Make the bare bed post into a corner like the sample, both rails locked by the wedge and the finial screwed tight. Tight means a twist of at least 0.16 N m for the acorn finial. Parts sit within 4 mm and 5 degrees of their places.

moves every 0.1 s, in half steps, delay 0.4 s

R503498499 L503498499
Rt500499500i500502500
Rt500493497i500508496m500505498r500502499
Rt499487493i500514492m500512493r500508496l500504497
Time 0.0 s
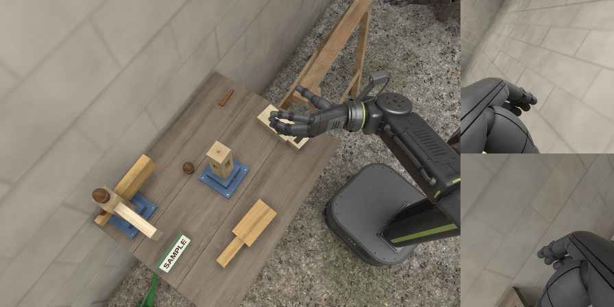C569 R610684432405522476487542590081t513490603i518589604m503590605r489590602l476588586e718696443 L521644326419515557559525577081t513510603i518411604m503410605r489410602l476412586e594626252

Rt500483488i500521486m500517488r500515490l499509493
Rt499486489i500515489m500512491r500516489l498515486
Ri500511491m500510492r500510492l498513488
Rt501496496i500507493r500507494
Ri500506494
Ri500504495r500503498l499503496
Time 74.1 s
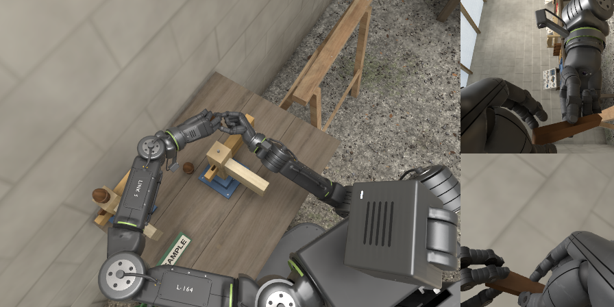C569 R479711350402483503504495600007t514525604i513552605m506538553r492536548l481535543e582752295 L474702348523556580406535503025t513479604i520442606m505442605r492466555l482467550e437674242

hold
Lt500496500i500506500m500505500
L503498499t500496500i500506500m500505500
Li500506500m500505500
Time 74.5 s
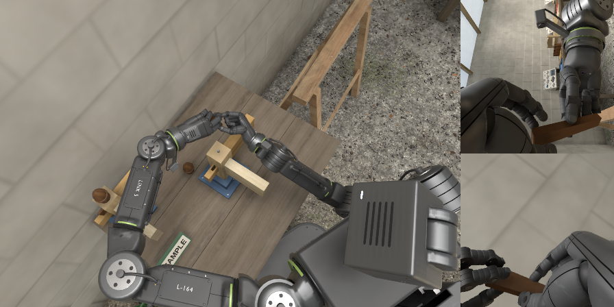C569 R479712350402483503504495600007t514525604i513552605m506538553r492536548l481535543e582752295 L474702348523556579406535503023t513479604i520443606m505443605r492466555l482467550e437674243

Lt500497500i500506500m500505500
Lt500496500i500507500m500505500
Lt500496500m500505500
Lt500501500i499501499m500505500
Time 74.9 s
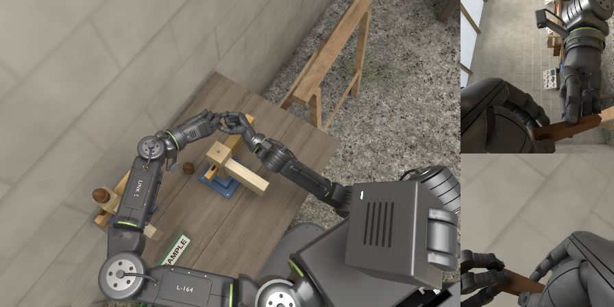C569 R479712350402483503504495600007t514525604i513552605m506538553r492536548l481535543e582752295 L474702348523556580406535503010t513474604i520451606m505450605r492466555l482467550e437674243

Lt501492498i498506498m500503498l500500499
Lt501483494i498509496m500505496r500500498l501500498
Lt502475490i498510495m500506495
Lr500500497l501500498
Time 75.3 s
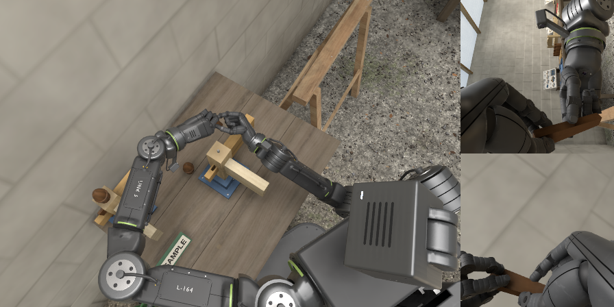C569 R479712350402483503504495600007t514525604i513552605m506538553r492536548l481535543e582752295 L474702348523556580406535503006t513474605i520455606m505455606r492466555l482467550e437674242

Lt502477491l501500498
Lt502479492r500500498
Lr500500498l500500498
Lt502478491r500500498l500500498
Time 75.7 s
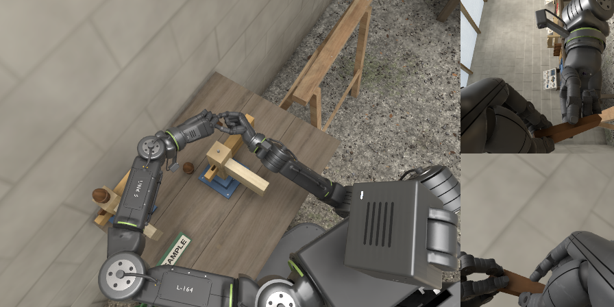C569 R479712350402483503504495600007t514525604i513552605m506538553r492536548l481535543e582752295 L475702348524556579406535503004t513472604i520457606m506456604r492466553l483467548e437674242

hold
Lr500500498l500500498
hold
Rt501505499i501494498
Rt500502500i500498500
Rt500499500i500501500e505500510 Lt503478491r500499499l500499499
Rt500499500i500501500
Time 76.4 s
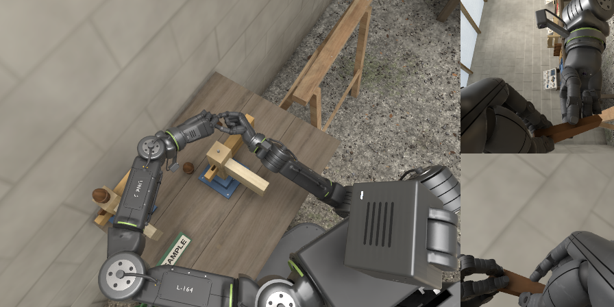C569 R479712350402483503504495600007t514525604i513552605m506538553r492536548l481535543e582752295 L474702348524556579406535503004t513472604i520457606m506456604r492467549l482467544e437674242

Rt500498500i500502500
Rt500494500i500507500m500500502r500499502l500499502
Rt500491500i500511500m500498504r500499504l501498503 Lt505479491i497508496m498509496r499499499l500499500
Rm499500505r500499503l501499504
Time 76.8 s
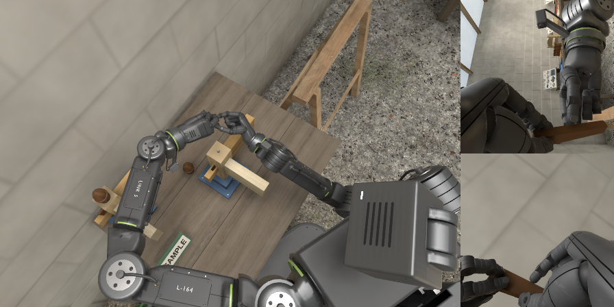C569 R479711350402483503504495600008t513525604i513552605m506538553r492536548l481535543e583752296 L474702348523556580406535503003t511472604i520457606m506454605r492466548l482466543e437674242

Rm499500505r500498503
Rm500500505r500499503l500500503
Rt500499500
hold
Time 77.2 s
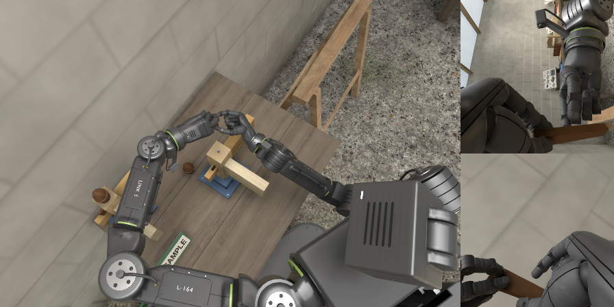C569 R479711350402483503504495600020t513517605i513562605m506537557r492534551l482533546e583752296 L474702348523556580406535503004t511472604i519457606m505455605r491465547l482465543e437674242

Rr500500501l500500501
R504500500r500500501
R507500498r500500501e507500514 Lt506478491i499509496m500507496r500499500
R520502499e524504522
R535502499e541506527 L501498496
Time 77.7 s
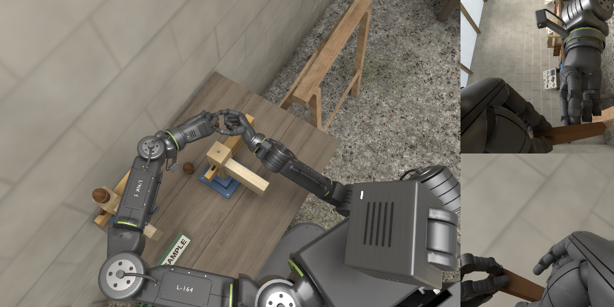C569 R479711350402483503504495600023t513515605i513564605m506537562r492533554l482533550e583752296 L474702348523556580406535503004t511472604i519457606m504455605r491465547l482465543e437674242

R552506499e555508519 L493490486500506504500
R563508497 L481482471501512509500
R565510498 L471482454502518516500
R559510497 L466488439503524519500
R542506497 L467502431504530523500
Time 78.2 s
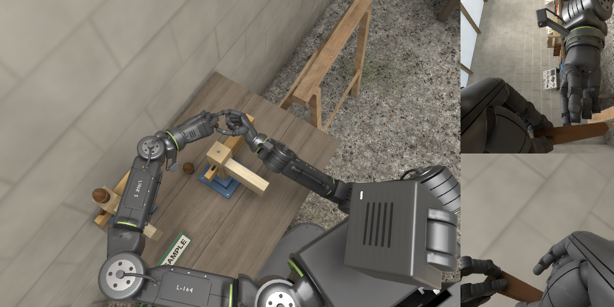C569 R482712350402483503504495600023t513515605i513564605m506537562r492533555l482533550e589753300 L474702348524556579406535503003t512472604i521458606m505455605r491464547l482465543e437674242

R522502498 L471518426503534525500
L478534425503538525500e499494474
L484546427503540525500e499502480
L492556432504540523500t507478491i497508496m499508496e499504491
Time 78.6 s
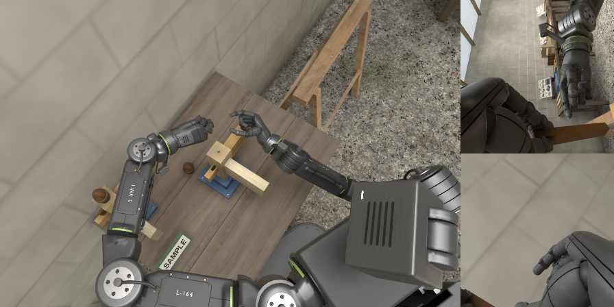C569 R492714350402483503504495600023t513515605i513564605m506537562r492533555l482533550e598754299 L469700340527557578405527514003t512472604i521458606m505454605r491464547l482465543e437672237

L501566442504540523500
L513572456503540520500
L522572472504536517500
L529566492502526512500
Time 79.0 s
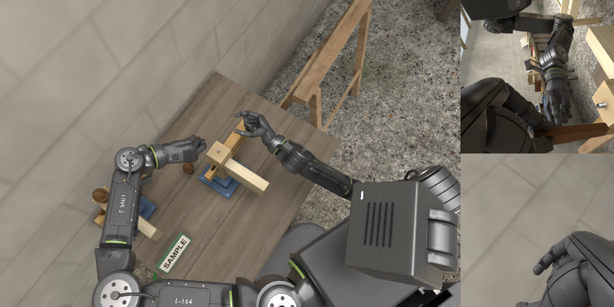C569 R494714350402483502503495600023t513515605i513564605m506537562r492533555l482533550e599754299 L465705327535559573407512534003t512472604i521458606m505454605r491464547l482465543e437672232

L530554505502516507500
L524534510
hold
hold
